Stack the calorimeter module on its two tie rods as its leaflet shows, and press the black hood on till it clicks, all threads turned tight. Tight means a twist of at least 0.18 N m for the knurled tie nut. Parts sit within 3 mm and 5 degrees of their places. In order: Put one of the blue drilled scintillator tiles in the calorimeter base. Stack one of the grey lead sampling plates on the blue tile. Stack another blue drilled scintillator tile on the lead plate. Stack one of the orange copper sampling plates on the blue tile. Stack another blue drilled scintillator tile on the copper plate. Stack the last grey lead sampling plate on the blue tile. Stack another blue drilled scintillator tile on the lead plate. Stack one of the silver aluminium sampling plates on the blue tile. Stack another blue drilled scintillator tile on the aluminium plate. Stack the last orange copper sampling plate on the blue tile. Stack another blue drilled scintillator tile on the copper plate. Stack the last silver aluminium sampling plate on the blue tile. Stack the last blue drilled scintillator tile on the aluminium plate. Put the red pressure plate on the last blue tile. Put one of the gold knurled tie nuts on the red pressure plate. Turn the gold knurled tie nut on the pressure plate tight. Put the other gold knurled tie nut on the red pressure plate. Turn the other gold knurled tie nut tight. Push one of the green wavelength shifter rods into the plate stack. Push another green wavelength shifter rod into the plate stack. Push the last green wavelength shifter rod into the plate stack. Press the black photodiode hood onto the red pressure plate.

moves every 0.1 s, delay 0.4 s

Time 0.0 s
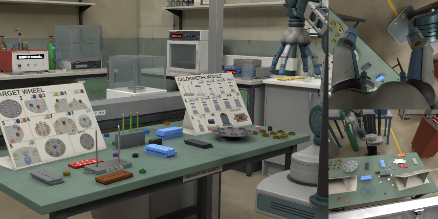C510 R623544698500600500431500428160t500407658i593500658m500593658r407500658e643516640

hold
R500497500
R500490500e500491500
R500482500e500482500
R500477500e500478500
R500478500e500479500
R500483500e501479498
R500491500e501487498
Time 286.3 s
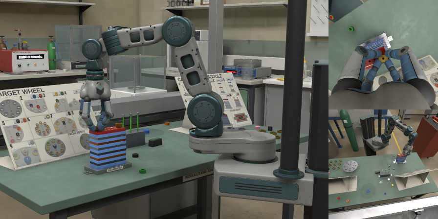C510 R442589650500600500418500557018t500481656i519500656m500518656r482500657e511509635

R500499500500557501500
R499499500500557500500
R499499500500556500500
R499499500501556500500
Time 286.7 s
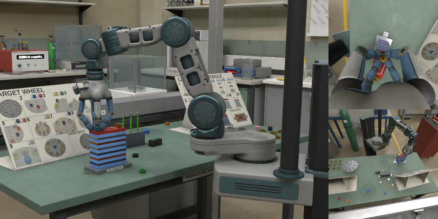C510 R442589650501600500486500599018t500481656i519500656m500518656r482500657e510509632

R499499500501557501500
R499499500500557501500
R499499500500552501500
R499499500500533500500
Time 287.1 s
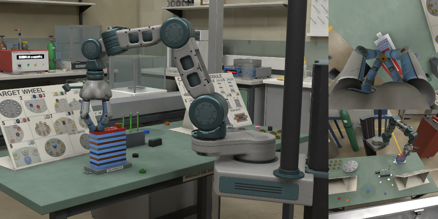C510 R442589649500600500564500577018t500481656i519500656m500518656r482500657e510510630

R499499500501513500500
hold
hold
R500499501500498500500t500510495i484499491m500484491r517499491
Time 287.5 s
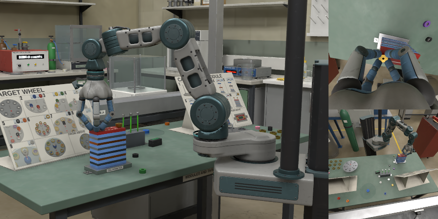C510 R442589649500600500600500506018t500481656i519500656m500518656r482500657e509511628

R500499501500494500500t500503498i494500497m500494497r506500497
R500498501500485501500t500499500i501500500m500501500r499500500
R500498501500474501500t500497500i503500500m500503500r497500500
R499498500500461500500e500500499
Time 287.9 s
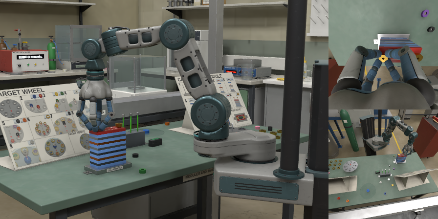C510 R442589649500600500600500495018t500481656i519500656m500518656r482500657e509511627

R500499500500451500500
R500499500500447500500i501500500
R500499501500446500500t500501500
R500500500500446500500
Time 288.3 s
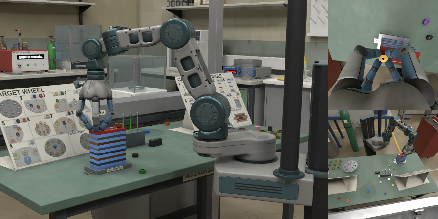C510 R442588649499600500599501516023t500479656i521500657m500521657r479500657e510510628

R500500499500446500500
R500500500500446500500
R500500501500446500500
R500500500500446500500
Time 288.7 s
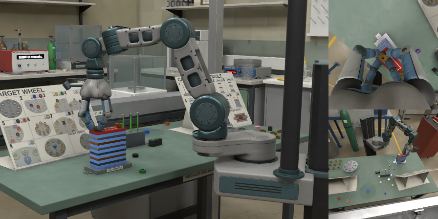C510 R442588650500600500561500579025t500478656i523500657m500522657r478500657e510510629

R500500500500447500500
R500500501500447500500
R500500501500446500500
R500500500500446500500
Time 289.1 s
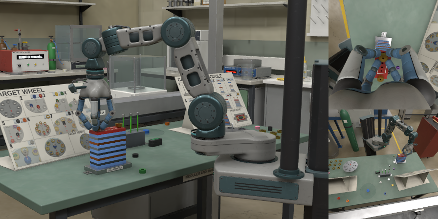C510 R442588649500600500486500599024t500479656i523500657m500522657r478500657e510509631

R500500500500446499500
R500500500500446500500
R500500500500447500500
R500499500500447500500
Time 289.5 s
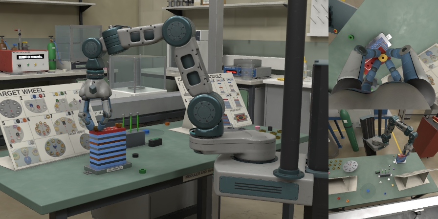C510 R442588649500600500420500560024t500479656i523500657m500522657r478500657e511508634

R500500500500446500500
R500501500500446500500
R500501500500446500500
R500501500500446500500
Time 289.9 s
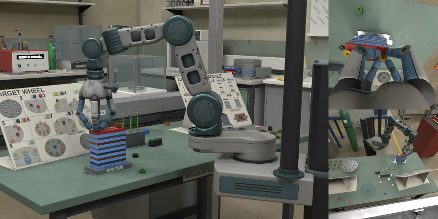C510 R442588649500600500400500494025t500479656i523500657m500522657r478500657e511508637

R500501500500447500500e500501504
R500501500500447500500
R500500499500450500500
R500500501500468500500t500499500m500501500r498500500
